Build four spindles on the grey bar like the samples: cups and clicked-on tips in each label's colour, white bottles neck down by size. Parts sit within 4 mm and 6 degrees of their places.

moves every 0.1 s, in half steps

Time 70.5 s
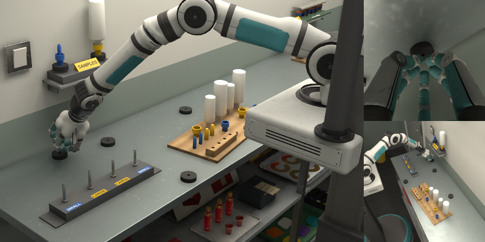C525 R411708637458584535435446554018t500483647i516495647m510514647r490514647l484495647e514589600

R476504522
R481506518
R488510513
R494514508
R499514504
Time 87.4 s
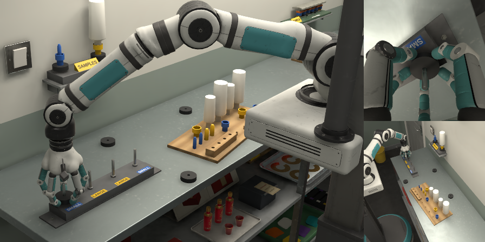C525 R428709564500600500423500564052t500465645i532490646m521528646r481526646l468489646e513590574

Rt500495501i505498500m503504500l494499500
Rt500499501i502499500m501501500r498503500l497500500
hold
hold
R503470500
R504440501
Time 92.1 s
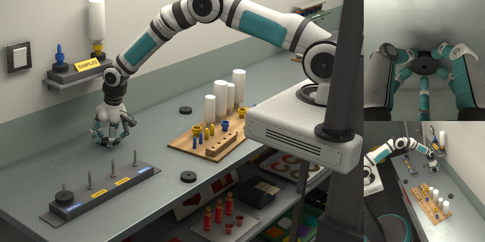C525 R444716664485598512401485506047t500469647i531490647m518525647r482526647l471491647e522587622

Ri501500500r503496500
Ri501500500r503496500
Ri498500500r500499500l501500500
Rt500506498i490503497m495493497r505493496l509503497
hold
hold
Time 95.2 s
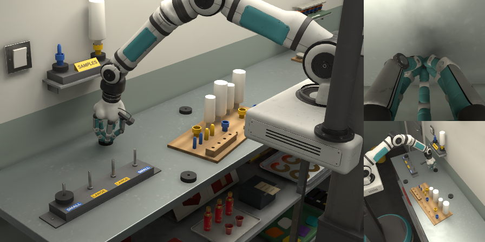C525 R444710658486598513402485510012t500485647i512496648m508511648r492511647l488495647e522581618

R503498510t500490499i512496498m507509497r493510498l488497498
R503496510t500489500i513496500m507510499r493510500l487496500
R503496512500498503500t500489500i512496500m506509499r493510500l488496500
R503498512t500489500i512496500m507510500r493510500l488496500
R503498512502498501500t500489500i512496500m507510500r492510500l488496500
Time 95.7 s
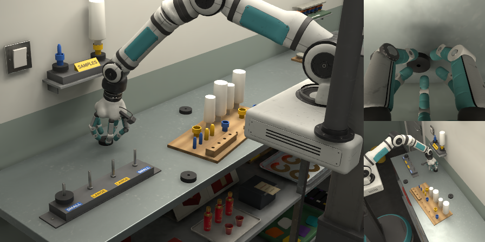C525 R444710661484598514402483508047t500468647i529490646m518525647r482525647l470490646e523581619

R502498514502496501500t500489500i511497500m507509500r493510500l489497500
R502498514r495507500
R503498512500498503500m503504500
R503498510i502499500
R502498507502498501500
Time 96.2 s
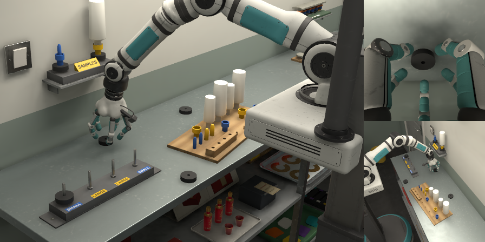C525 R444710664483597514402482506066t500459647i539488647m524533647r476533647l461488646e523582621

R502498507
hold
hold
hold
R500506503
R498516506
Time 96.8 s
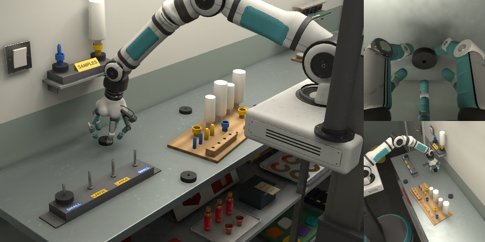C525 R443711665483597515402482505066t500459647i539487647m524533647r476533647l461488646e523583621

R498520506
R499516504t500502500i498501500m499499500r501499500l501500500
R502510501t500505500i495502500m497496500r503496500l505501500
R502504501t500509500i492503500m495493500r505493500l508502500
R503504500t500505500i495501500m496495500r504495500l509503500
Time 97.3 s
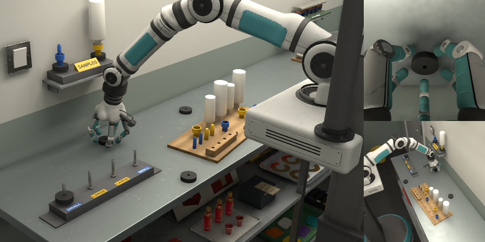C525 R443715666483597515402482505058t500464647i535489647m522530647r478530647l465488646e522587622

R503504500t500505500i495501500m497496500r503496500l504502500
R501504498t500504500i496501500m497496500r503496500l504502500
Rt500505499i493502498m496495498r504494498l505502498
R503504500t500509497i487505495m492489495r508489495l513504495
Rt500509497i488504495m492489495r508490495l513504495
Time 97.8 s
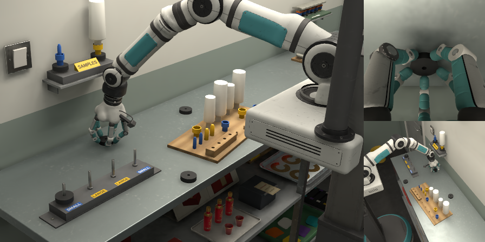C525 R443716666483597515402482505042t500471646i527491645m518524646r484522645l472491646e522587622

R508502496t500505498i494502498m495493497r503496498l509503497
R514502491t500505498i493502497m494492496r504495498
R523502482t500505498i492502497m493491496r505494497l510503496
R530502477t500506497i490502496m493489495r506492496l512503495
R534502475t500507497m492488494l513504494
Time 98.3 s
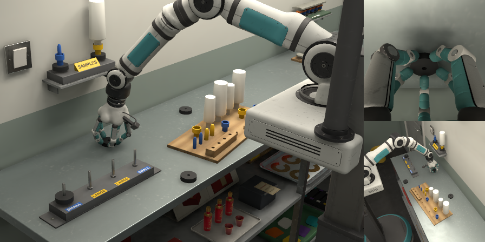C525 R446716663482597515402481505041t500472645i526492645m517524646r484522645l472491646e523583621

R535502474t500508497i489503495m492487494r507491495l514504494
R536500472i488503495r507490495l514505494
R536500472m491487493r508490494
R530502477r507491495
R523502482t500507497i490502496m492489495l512504495
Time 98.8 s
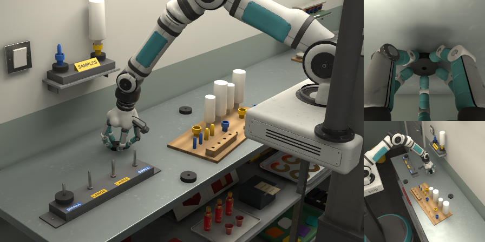C525 R454716656482597515402481505040t500472645i526492645m517524646r484522645l472491645e525577619

R518502486t500506497m493490495r506492496l511504495
R513500492t500504498i493501497m495492497r504494497l508503497
R508496496t500502499i498500499m498497499r502498499l503501499
R506492499497500498500t500500501i501500500m500500499r500501500l499500500
R502488501495500494500t500499500m500501500
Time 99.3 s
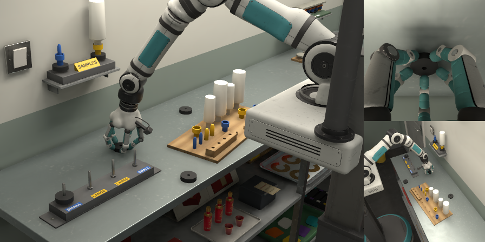C525 R456715654483598514402482505042t500471646i527492645m518525646r484522645l471491646e525575618

R499484504491500488500r499501500
R498482503486500485500t500499499i501499500m501501500r498502500l499500500
R496482505485500484500t500494501i506498501m504504501r496505501l495498501
R498484503486500485500t500490501i510496501m506507501r494509501l491497501
R498486503488500486500t500490501i510496501m506507501r494509501l491497501
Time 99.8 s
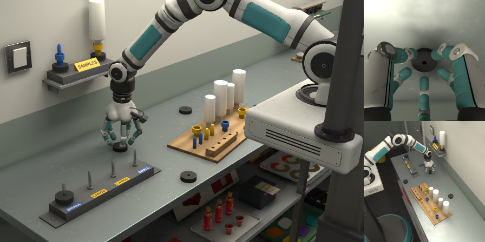C525 R455712655496600503400496507052t500466646i531490646m520528646r481527646l468490646e524579620

hold
Rt500497500
Ri502500500r499501500
Ri501500500l499499500
hold
hold
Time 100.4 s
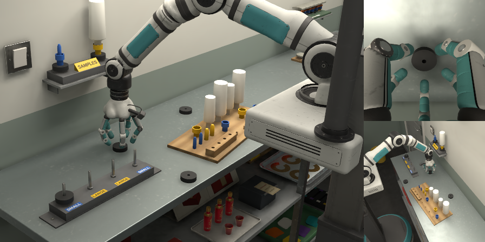C525 R455711655500600500400500507065t500459646i539487646m524533647r477533646l461487647e524580621

R504514501
R503528502t500501500i499500500m498498500r501499500l502501500
R502528501t500504500i496501500m496496500r502496500l505502500
R502518501
Rt500504500i496502500m497495500r502496500l505502500
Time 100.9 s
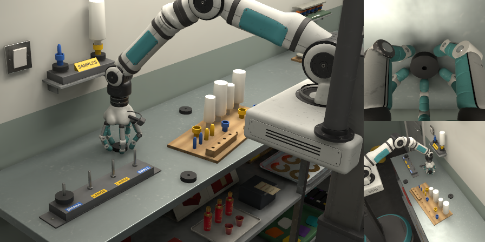C525 R455717655500600500400500507058t500463646i535488646m521529647r478530646l465489647e523585621

Rt500504500i496502500m497495500r503497500l505501500
R503498500t500504500i496501500m497495500r503497500l505501500
Rt500504500i496501500m497495500r503497500l505501500
Rt500504500i496501500m496495500r503496500l505502500
Rt500504500i496501500m499499499l500500499
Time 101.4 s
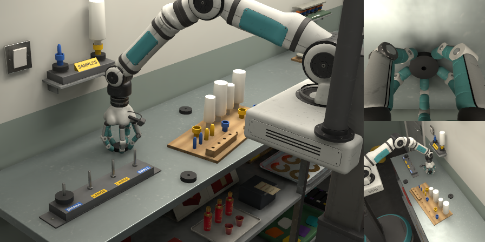C525 R455717655500600500400500507046t500468647i530490646m518524648r482525646l470490647e523585622

Rt500499500i496501500r502496500l500500499
Rt500499500i496501500r503496500
Rt500501499i499500499m498498499r501499499l502501499
Rt500510497i489504495m491489495r507491495l513505495
R503494500t500518492i478508488m485480488r513482488l524508488
R502476494t500522490i472509484m481475483r518476484l529510484
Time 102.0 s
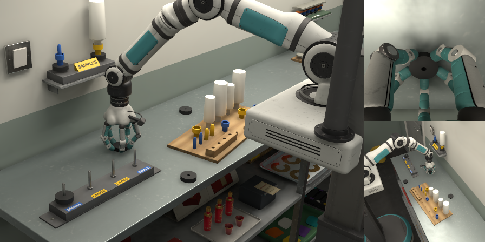C525 R455716655500600500400500507042t500471646i527492646m517523646r483523646l471490646e523584621

R501454486r517476483
R496440462r517477484
R491440438l527511485
R490452430498510499500
R491466433498522499500
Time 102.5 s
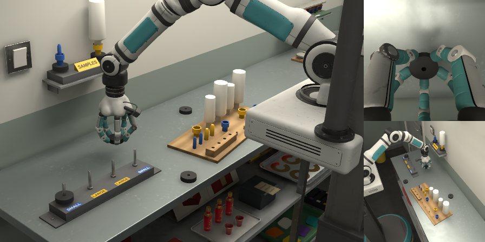C525 R453702641500600500401500512041t500471646i527492646m517523646r484522646l472490646e524573614

R491474433500526500500
R490476427500528500500
R488474416500528500500
R487472408499524502500
R487472405499522502500
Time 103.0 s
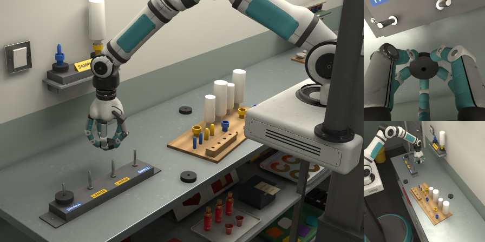C525 R449696618499600500407499537041t500471646i527492646m517523646r484522646l472490646e524566602

R487472405498524499500
R486472406498524499500
R484472408500522500500i473507485m481476483l527512485
R489476419500524500500
R490480430499526502500
